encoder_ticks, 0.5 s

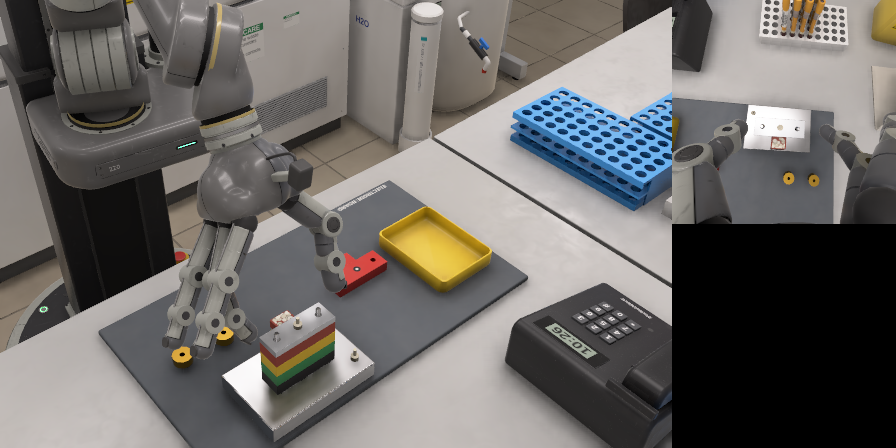R joints 18 13 18 103 -11 40 68, 694 -7 147, 51 4 -86, 17 -98 5, 98, tips 0 -62 176, 30 124 157, 0 60 178, -30 125 157. Torso joints 594. Base. Camera 1232 -297 769, -64 41 -65, 53 85 2
2252,2191,2252,3216,1920,2505,2825,98,0,-62,176,30,124,157,0,60,178,-30,125,157,594,0,0,2048

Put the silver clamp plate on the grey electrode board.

2241,2190,2247,3222,1917,2483,2857,98,0,-61,176,30,125,157,0,60,178,-30,126,156,594,0,0,2048
